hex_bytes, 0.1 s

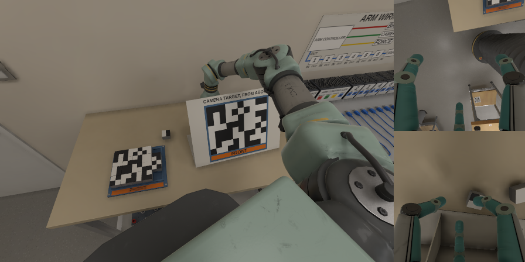R 64 595 615, 0 100 0, 99 0 -12, 60, tips 0 -38 146, 33 19 147, -33 19 146. L -498 262 6, 0 100 0, 86 0 52, 142, tips 0 82 147, 71 -41 147, -71 -41 147. Base. Head -31 50. Camera 670, 0 77 64, 100 0 0

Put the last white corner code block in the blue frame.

82083E80F80580278C93D800800800800800800800800800800800800800800800000800800800800800800800800800800800800800800
